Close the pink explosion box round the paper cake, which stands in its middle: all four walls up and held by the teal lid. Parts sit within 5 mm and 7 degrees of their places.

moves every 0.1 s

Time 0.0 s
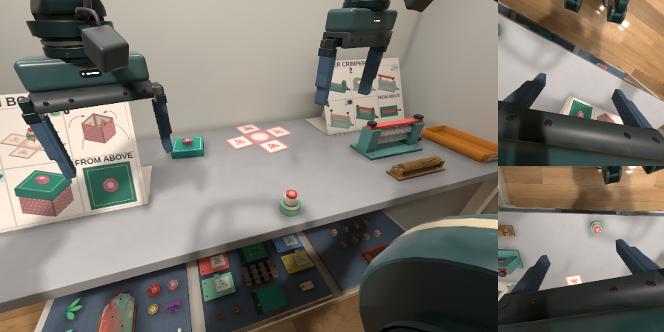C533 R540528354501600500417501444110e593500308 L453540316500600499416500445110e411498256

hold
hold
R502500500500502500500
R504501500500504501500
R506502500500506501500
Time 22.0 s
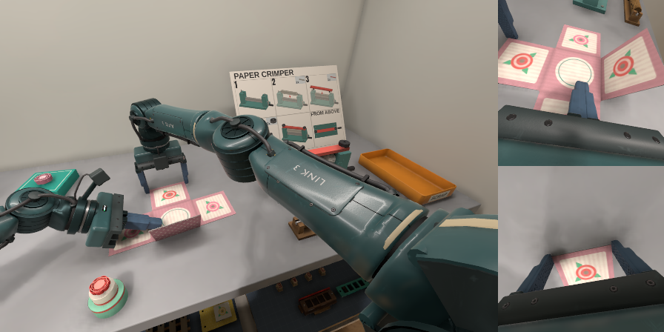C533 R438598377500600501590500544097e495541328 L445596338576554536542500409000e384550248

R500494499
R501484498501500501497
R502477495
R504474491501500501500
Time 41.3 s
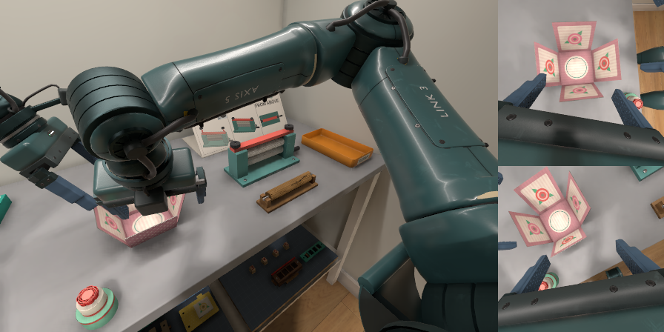C533 R461564322484588544595500533110e533506336 L425565334544588516534500406110e391522250

B499528449
B499524456
B499519466
B499514477
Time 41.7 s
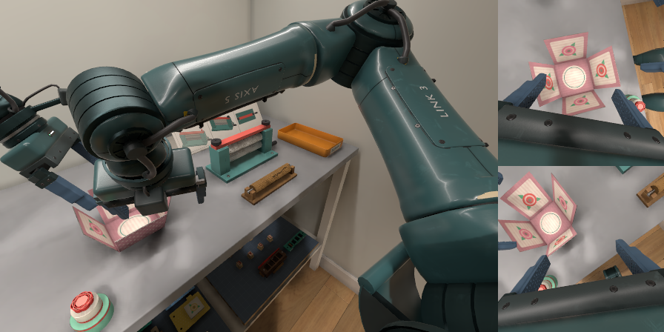C533 R461564322484588544595500533110e533506335 L425565334544588516534500406110e390522251

B499507488
hold
hold
hold
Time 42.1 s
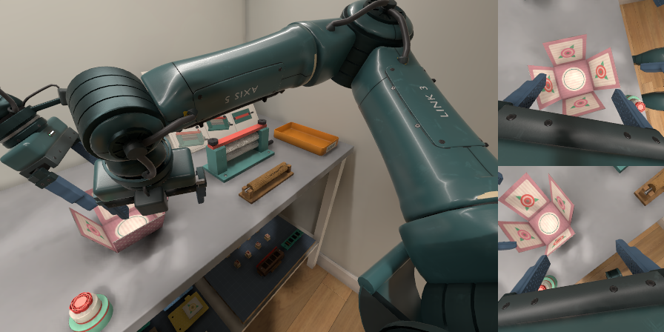C534 R461564322484588544595500533110e534506334 L425565334544588516534500406110e390522251

hold
hold
L498500500499499500460
L486503498497492502460
L472505496494483504460
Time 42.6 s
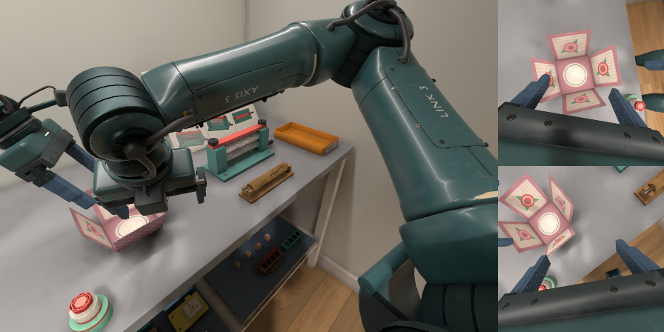C534 R461564322484588544595500533110e534506334 L421566333541590517542498409094e389522251

L454508494490473505463
L441510493488464506500
L435512492490460507500
L435511492492460508500
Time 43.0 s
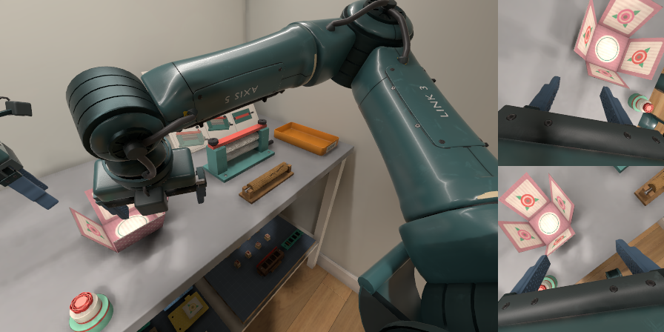C533 R461564322484588544595500533110e534506335 L396571329523596519583491445063e386519245

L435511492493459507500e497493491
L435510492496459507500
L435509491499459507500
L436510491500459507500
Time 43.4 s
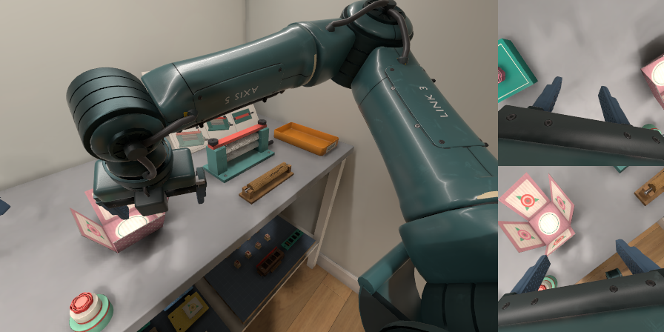C533 R461565322484588544595500533110e534506335 L371575326503598521600497497062e384518241

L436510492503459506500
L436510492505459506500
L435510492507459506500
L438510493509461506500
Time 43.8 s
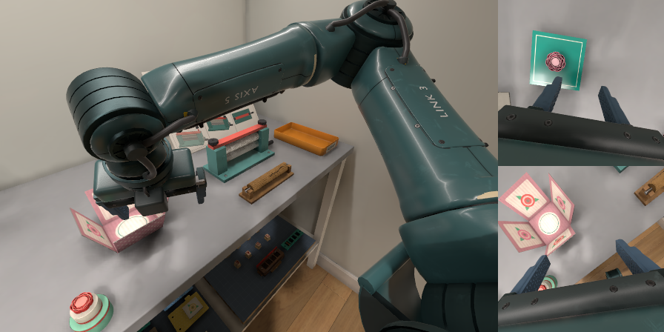C533 R461565322484588544595500533110e534506335 L339580321479595522578503562062e383521242

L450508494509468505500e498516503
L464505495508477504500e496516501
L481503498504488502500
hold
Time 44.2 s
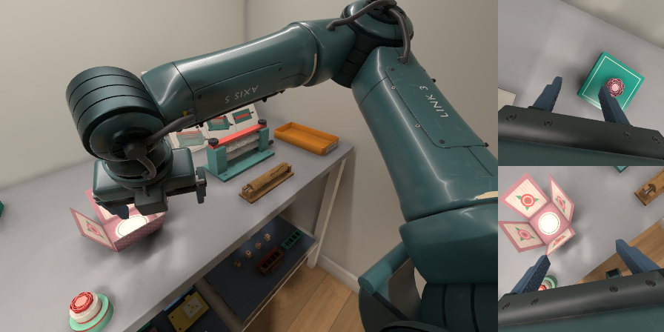C533 R461564322485588544595500533110e534506335 L326582319468592522557500582062e382527243

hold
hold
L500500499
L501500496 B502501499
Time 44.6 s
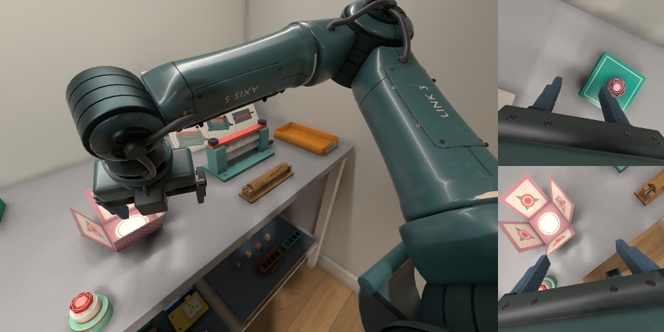C534 R461564322485588544595500533110e534506334 L326582319468592522557500582062e382527243

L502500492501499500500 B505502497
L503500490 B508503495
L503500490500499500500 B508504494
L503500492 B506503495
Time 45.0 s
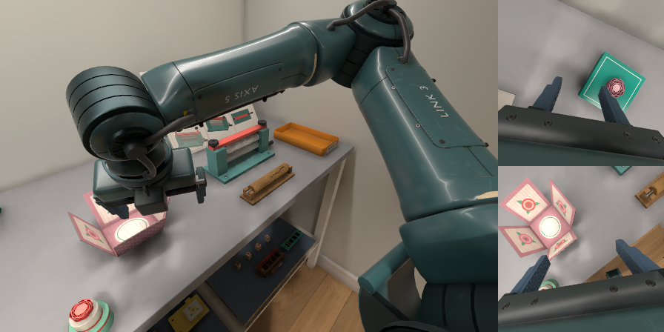C534 R461564322485588544595500533110e534506334 L328582315468592522556500583062e380524237

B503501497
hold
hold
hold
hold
